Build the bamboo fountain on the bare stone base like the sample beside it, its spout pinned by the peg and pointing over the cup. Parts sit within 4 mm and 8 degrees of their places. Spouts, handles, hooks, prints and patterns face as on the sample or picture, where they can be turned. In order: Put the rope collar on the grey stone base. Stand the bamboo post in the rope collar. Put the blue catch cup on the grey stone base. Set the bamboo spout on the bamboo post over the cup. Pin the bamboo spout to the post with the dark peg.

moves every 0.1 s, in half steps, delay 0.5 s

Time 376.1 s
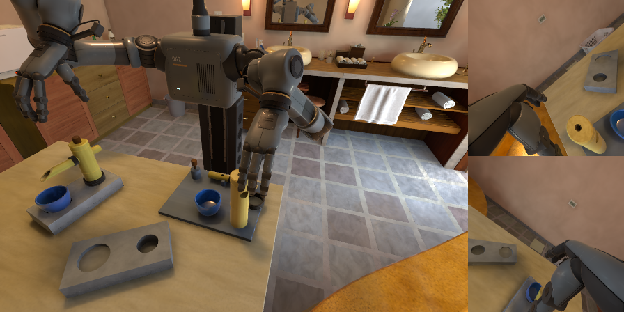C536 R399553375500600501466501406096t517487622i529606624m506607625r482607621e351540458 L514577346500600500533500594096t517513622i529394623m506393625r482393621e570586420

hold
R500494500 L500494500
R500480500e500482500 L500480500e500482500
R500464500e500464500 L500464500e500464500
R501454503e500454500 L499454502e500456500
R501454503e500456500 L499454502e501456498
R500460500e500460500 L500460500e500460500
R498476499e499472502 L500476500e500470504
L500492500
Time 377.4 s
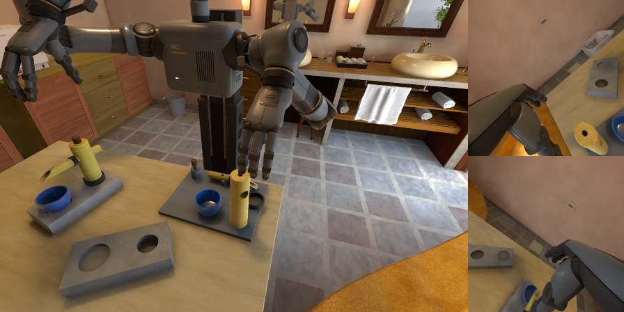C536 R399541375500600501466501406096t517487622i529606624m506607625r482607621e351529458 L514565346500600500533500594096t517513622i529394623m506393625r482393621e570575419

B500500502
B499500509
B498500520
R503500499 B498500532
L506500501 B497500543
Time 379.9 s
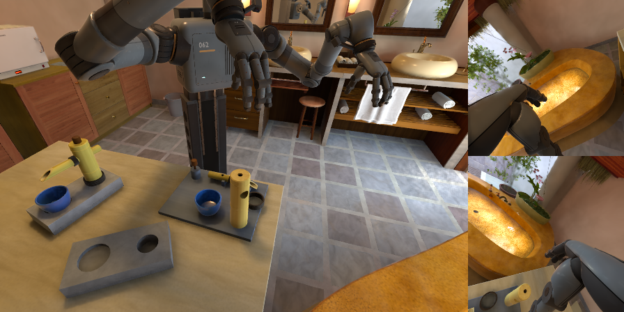C536 R510541367499600501546501411096t517487622i529606624m506607625r482607621e415528388 L609565432500600500454500589096t517513622i529394623m506393625r482393621e593574521

hold
hold
L502500501
hold
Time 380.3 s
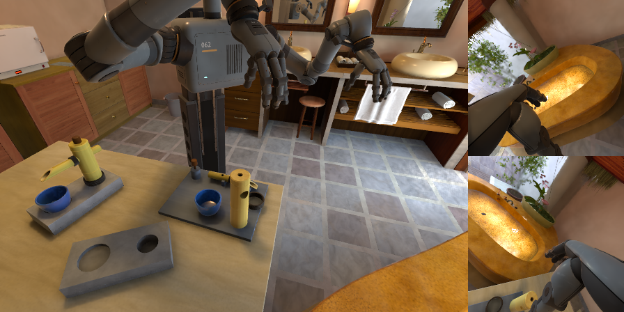C536 R516541369499600501550501414096t517487622i529606624m506607625r482607621e422528385 L612565438500600500449500586096t517513622i529394623m506393625r482393621e591574529

hold
hold
R500500500
R505506503499496502500
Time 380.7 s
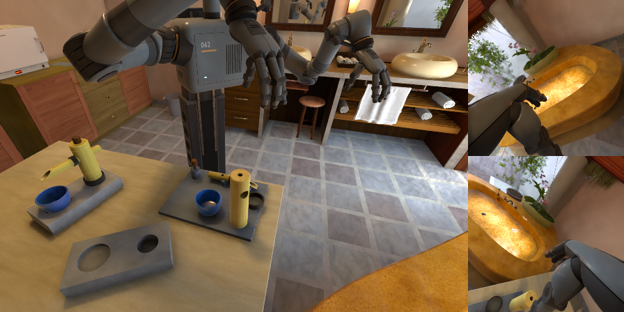C536 R516541369500600501550501414096t517487622i529606624m506607625r482607621e421528385 L611565438500600500449500586096t517513622i529394623m506393625r482393621e592574528

R511514504497492501500e499486502
R519526507495488501500e494478503
R523538509494482503500e488474505
R525550510495478504500e490470506
R520558509496478502500e486466508
R514564508499478502500e481468510
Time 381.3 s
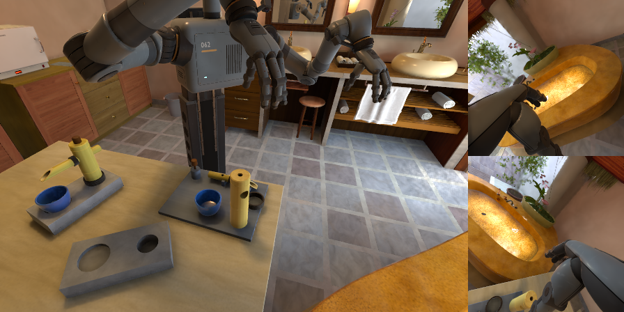C536 R516541369499600500551501414096t517487622i529606623m506607625r482607621e422528385 L611565438500600500449500586096t517513622i529394623m506393625r482393621e592574528

R505566507500480500500e477466512
R497566505504482498500e479468513
R491560504505486496500e480470514
R487552502506490497500e481476512
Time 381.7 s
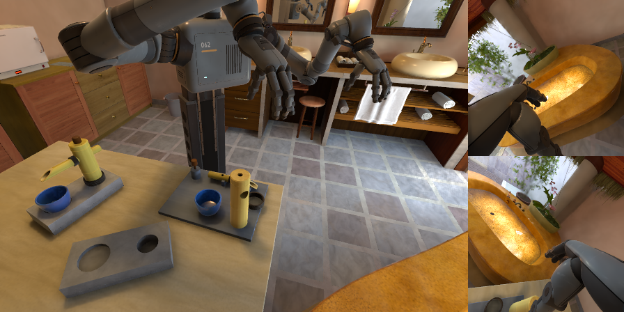C536 R521549371497600496562499421096t517487622i529606623m506607625r482607621e420523386 L611565438500600500449500586096t517513622i529394623m506393625r482393621e592574528

R486542501506492497500e484482512
R488530500e486488508
R493516500502498497500e493494505
R497506501e496496502
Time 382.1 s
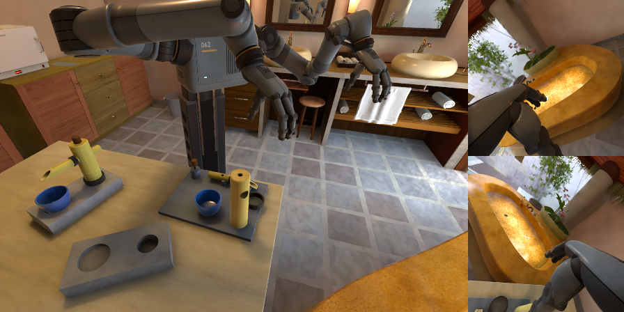C536 R522562372497600495572499430096t517487622i529606623m506607625r482607621e416515389 L612565438500600500449500586096t517513622i529394623m506393625r482393621e592574528

hold
hold
hold
hold
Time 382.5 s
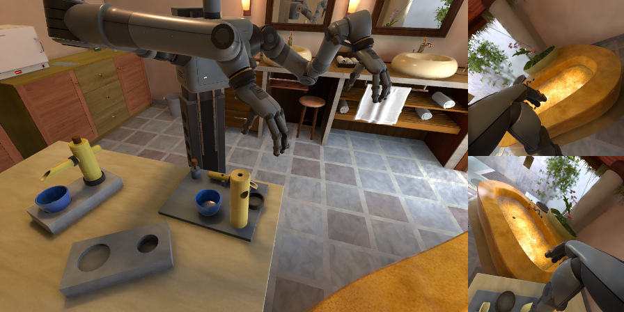C536 R520573373499600499577500436096t517487622i529606623m506607625r482607621e413511391 L611565438500600500449500586096t517513622i529394623m506393625r482393621e592574528

Rr501485501
Rr504457493
Rr505438466
Rr503451449
Rr501477457
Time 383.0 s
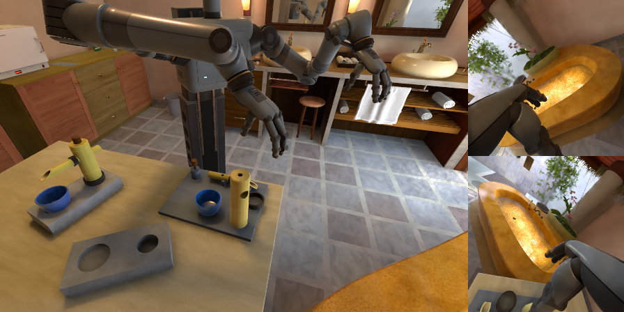C536 R519574373500600500577500436096t517487622i529606623m506607625r482607621e412511391 L612565438500600500449500586096t517513622i529394623m506393625r482393621e591574528

hold
Rr500499493
Rt500501501i500499501m500498500r500501496
R500512500t500507502i499493501m500493500r500501497
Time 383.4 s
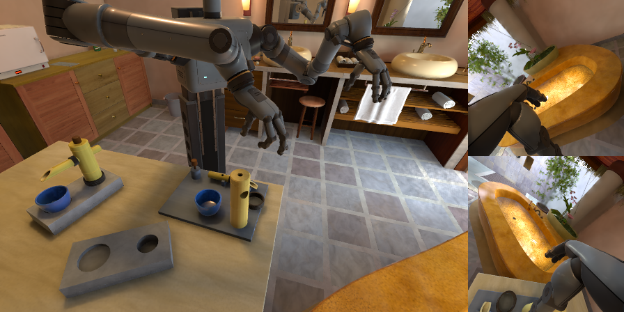C536 R519574373500600500577500436096t517487622i529606623m506607625r487551602e412511391 L611565438500600500449500586096t517513622i529394623m506393625r482393621e591574528

R500528500t500511502i499489501m500488500
R498552499t500510501i499488500m500488500
R498572499i500495500m500495500
R499588502t500503500i500496500m500495500
